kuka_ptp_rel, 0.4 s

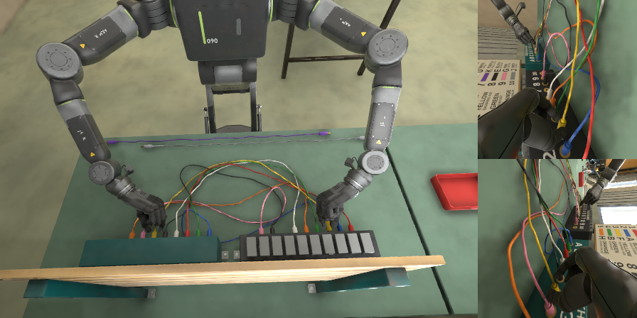R joints 93 43 -131 73 20 19 12, 630 -243 60, 72 2 -69, -1 100 1, 9, tips 15 30 124, 15 64 126, 7 43 74, -10 41 66, -22 39 59. L joints 89 45 -124 63 6 29 22, 642 290 62, 72 -3 -69, 3 100 -2, 1, tips 15 -35 124, 16 -57 125, 7 -45 63, -10 -43 56, -22 -42 51. Torso joints 325. Base. Camera 832 32 809, -50 -1 -87, 4 100 -3

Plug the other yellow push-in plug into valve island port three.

R: PTP_REL {A1 -0.03, A2 -0.06, A3 -0.01, A4 -0.10, A5 0.01, A6 0.05, A7 0.03}
R: GRIP(8.9)
L: PTP_REL {A1 -0.42, A2 -0.87, A3 0.16, A4 -1.90, A5 0.09, A6 1.02, A7 0.22}
L: GRIP(0.3)
L: SET_thumb({thumb_x -0.3, thumb_y 6.1, thumb_z 3.1})
L: SET_index({index_x -1.0, index_y -6.9, index_z 3.0})
L: SET_middle({middle_x 0.0, middle_y -1.0, middle_z -0.9})
